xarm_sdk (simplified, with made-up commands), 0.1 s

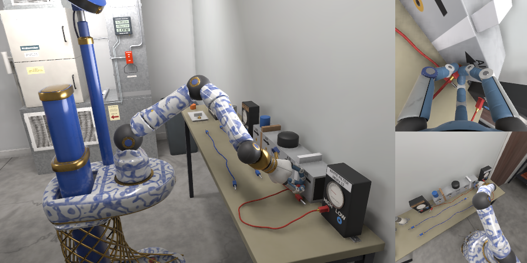R 654 -263 57, 80 3 -61, 34 -85 40, 3, tips 0 -14 146, 2 0 141, -12 7 145. Base. Camera 165 -1058 610, 15 92 -36, 98 -18 -5
arm.set_servo_cartesian([654.1, -262.8, 57.3, 146.6, -43.5, 46.1])
arm.set_gripper_position(20)
arm.move_thumb(0.0, -13.7, 146.1)
arm.move_index(1.6, 0.5, 140.7)
arm.move_middle(-11.6, 7.3, 145.2)
base.move(0.0, 0.0, 0.0)

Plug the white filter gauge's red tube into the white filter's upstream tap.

arm.set_servo_cartesian([655.8, -261.7, 55.1, 146.4, -43.6, 46.3])
arm.set_gripper_position(0)
arm.move_thumb(0.0, -14.7, 146.1)
arm.move_index(2.6, 1.5, 141.7)
arm.move_middle(-11.6, 8.3, 145.2)
base.move(0.2, 0.0, 0.0)
